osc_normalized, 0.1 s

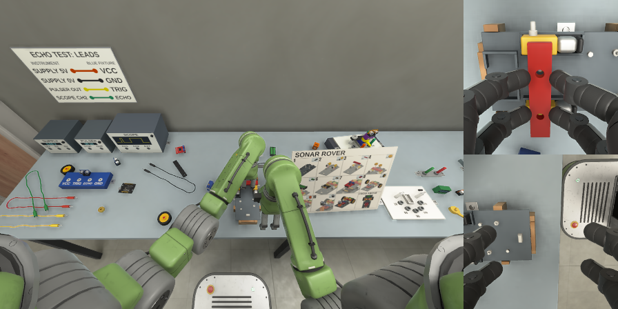R 343 -120 979, 0 0 -100, -100 -1 0, 74, tips 18 -45 146, 18 45 147, -18 45 147, -18 -45 147. L 510 -70 896, 0 -1 -100, -100 2 0, 15, tips 18 14 146, 18 -17 146, -18 -16 146, -18 16 146. Base. Head 0 52. Camera 108 -1 1604, 62 0 -79, 0 -100 0

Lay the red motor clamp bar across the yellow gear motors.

[0.000, 0.000, 0.000, 0.000, 0.000, 0.000, -0.18, 0.000, 0.000, 0.000, 0.000, 0.000, 0.000, 0.000, 0.000, 0.000, 0.000, 0.000, 0.000, 0.000, 0.000, -0.013, 0.000, 0.000, 0.000, 1.00, 0.000, 0.000, 0.000, 0.000, 0.000, 0.000, 0.000, 0.000, 0.000, 0.000, 0.000, 0.000, 0.000, 0.000, 0.000, 0.000, 0.000]
